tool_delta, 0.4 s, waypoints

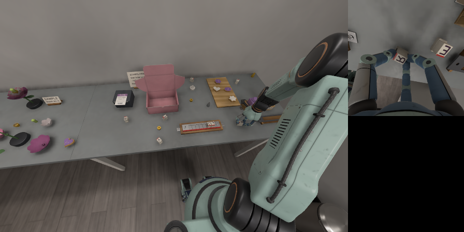R 458 668 378, 0 100 -1, 99 0 -13, 17, tips 0 -33 148, 7 5 146, -7 5 146. Base. Head -6 57. Camera 700, 0 84 54, 100 0 0

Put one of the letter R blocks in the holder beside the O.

R498489454498503491485t500509498i496494497m504495497 B500500500
